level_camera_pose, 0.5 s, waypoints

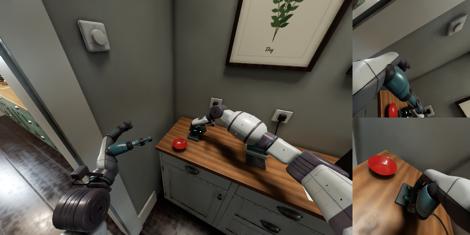R 152 578 669, 0 100 1, -86 0 50, 0, tips 24 50 131, 28 65 135, 9 54 88. L -156 297 361, 67 -8 74, 74 -4 -68, 119, tips 21 13 152, 30 -130 154, 6 -130 154. Camera 607, 0 54 84, 100 0 0
R538644417500600501414500550000t500500500i500500500m500500500 L461574340567492574574496432119t500500500i500500500m500500500

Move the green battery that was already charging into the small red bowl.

R531640416505600497415506552010t500487503i498514501m500500504 L461574341
